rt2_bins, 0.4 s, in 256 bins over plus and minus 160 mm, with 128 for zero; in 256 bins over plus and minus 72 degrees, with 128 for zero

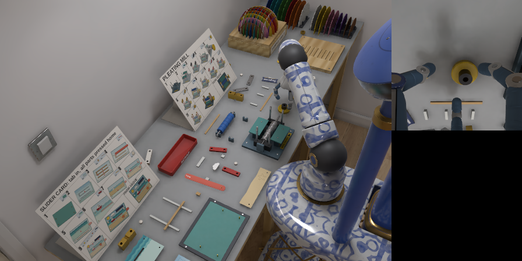R 362 -447 56, 0 1 -100, 48 88 0, 76, tips 0 -46 147, 40 23 147, -40 23 146. Base. Camera -65 815 1290, 42 -54 -73, -84 -53 -9

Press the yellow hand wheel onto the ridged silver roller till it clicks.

0 126 127 113 128 128 127 119 128 128 128 128 128 128 128 128 128 128 128 128
